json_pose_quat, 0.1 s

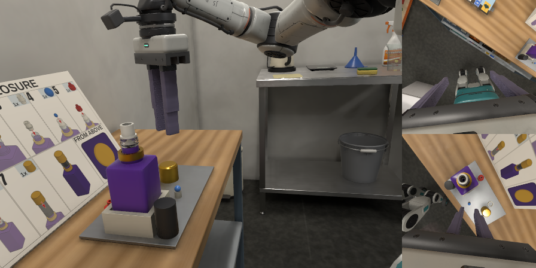R 225 -512 168, 0 0 -100, 14 -99 0, 31. L 305 13 384, 0 0 -100, 0 -100 0, 128. Base. Camera 407 30 326, -40 -86 -30, -90 44 -6
{"right": {"position": [0.225, -0.512, 0.168], "rotation": [0.001, -0.997, -0.071, -0.001], "gripper": 0.031}, "left": {"position": [0.305, 0.013, 0.384], "rotation": [0.001, 1.000, 0.001, 0.000], "gripper": 0.128}, "base": [0.000, 0.000, 0.000]}

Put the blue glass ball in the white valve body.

{"right": {"position": [0.217, -0.516, 0.120], "rotation": [0.000, -0.997, -0.071, -0.001]}, "left": {"position": [0.305, 0.013, 0.383]}}
